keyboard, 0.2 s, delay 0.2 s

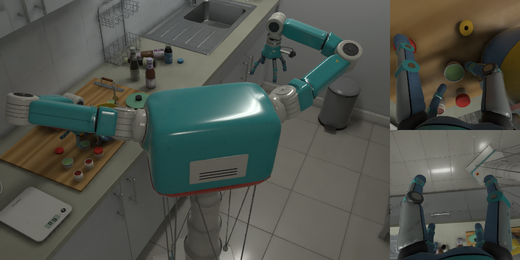R 332 867 1390, 0 100 0, -98 0 -21, 126, tips 0 -73 123, 72 0 123, 0 72 123, -72 0 123. L -447 1107 1196, 2 99 11, 6 -11 99, 54, tips 0 33 123, 93 0 111, 0 -34 123, -96 0 109. Base. Camera 1167, 1 66 75, 100 -2 0

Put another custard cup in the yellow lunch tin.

L> f4 x9 thumb 0 -3 0 middle 0 2 0
